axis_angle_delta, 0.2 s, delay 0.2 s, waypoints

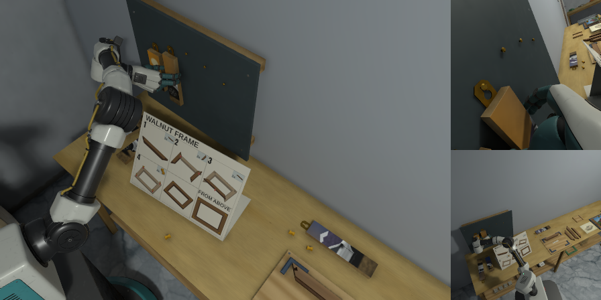R 402 -691 314, 22 -87 -45, -97 -26 3, 63, tips 15 7 124, 23 86 125, 7 85 125, -10 41 60, -22 40 55. Base. Camera -452 -307 1122, 47 -35 -81, -58 -81 2

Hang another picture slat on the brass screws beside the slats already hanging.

position: -0.6 3.9 0.3; gripper: 6.4; thumb: 0.0 -0.1 0.0; index: 0.0 0.0 0.0; middle: 0.1 -0.1 0.0; ring: 0.0 0.0 0.3; little: 0.1 -0.1 0.4
base: 0.0 0.0 0.0
